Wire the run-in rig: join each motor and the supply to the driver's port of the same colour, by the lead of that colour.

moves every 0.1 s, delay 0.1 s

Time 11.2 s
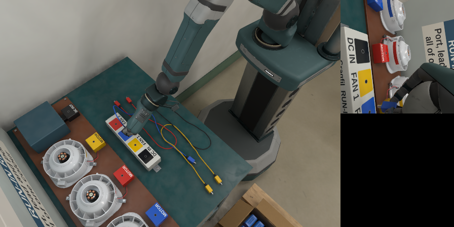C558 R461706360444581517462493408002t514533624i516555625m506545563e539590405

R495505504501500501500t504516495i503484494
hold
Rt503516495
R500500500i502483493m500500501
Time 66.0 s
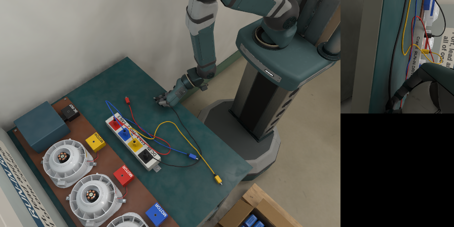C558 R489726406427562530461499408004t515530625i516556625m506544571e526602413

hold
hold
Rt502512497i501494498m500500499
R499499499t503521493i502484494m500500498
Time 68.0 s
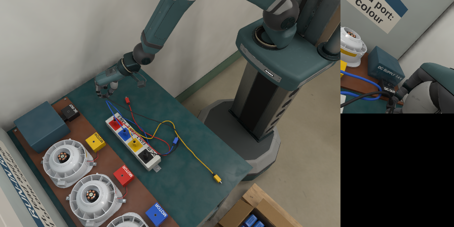C558 R437703396469595490408468479002t514534624i516556626m507545562e530592423

R458502496477519493500
R458504496477519493500
R459505496478518493500
R461507496479517494500
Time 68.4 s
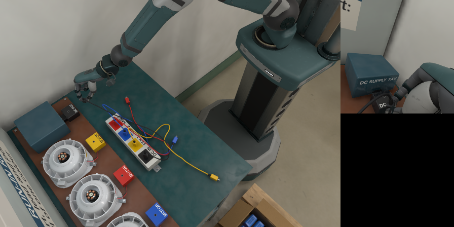C558 R418703392474590466404479517001t514534624i516556626m507545562e522603423

R466508497482515496500
R471509497486511497500
R479509498492506498500
R486509499
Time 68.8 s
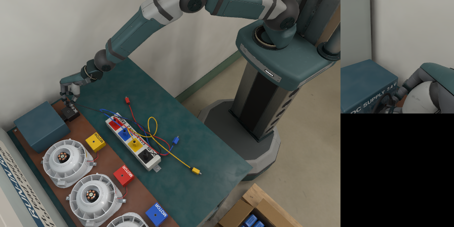C558 R403706390472581448409495541001t514534624i516556626m507545562e515617423

R493506500t508530486i506471485
R498502500500500501500t507523491i504477490m500500499
Rt506516494i502485494
hold
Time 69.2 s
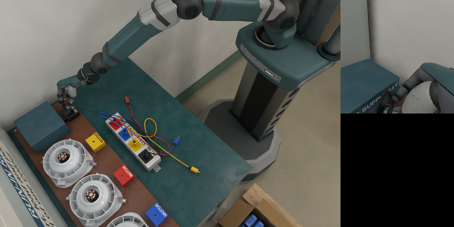C558 R399709389471580447410496543002t517534624i516556626m507545562e514622422

Rt502516494
Rm500500501
hold
Rt500515495i503484494
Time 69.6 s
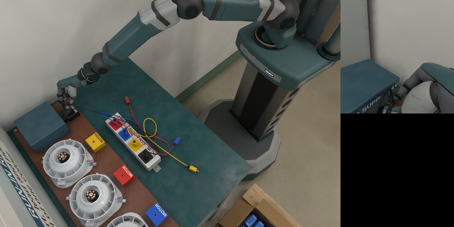C558 R399709389471580447410496543002t519534624i516557626m507545562e514622422

hold
hold
hold
hold
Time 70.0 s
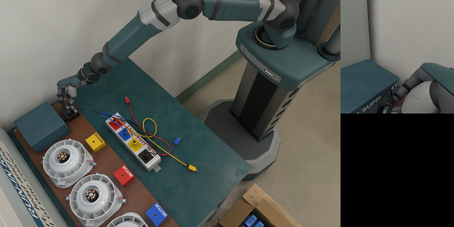C558 R399709389471580447410496543002t518534624i516557626m507545563e514622422

hold
hold
hold
Rt499515495
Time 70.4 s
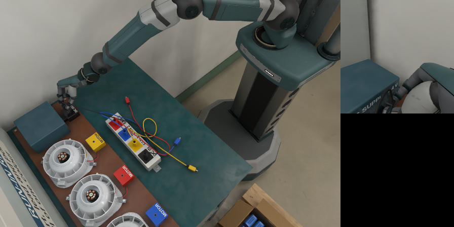C558 R399709389471580447410496543002t518534624i516557626m507545563e514622422

hold
hold
hold
hold
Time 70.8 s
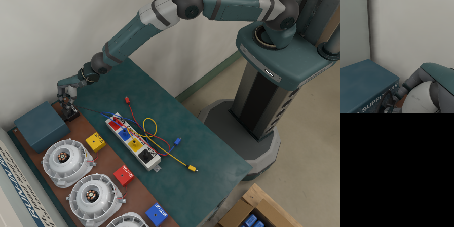C558 R399709389471580447410496543002t516534624i516557626m507545563e514622422

hold
hold
R500500500501499501500
R500501501501499503500
R501503501502498506500
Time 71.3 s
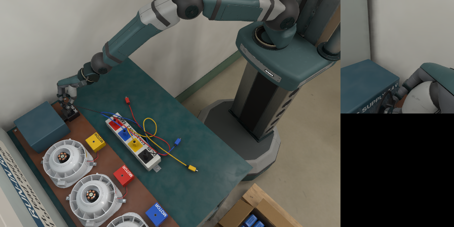C558 R399709389471580447410495543002t516534624i516557626m507545563e514622422

R501504501502497507500
R501503501502498507500
R501503501502498506500
R501503500502499504500
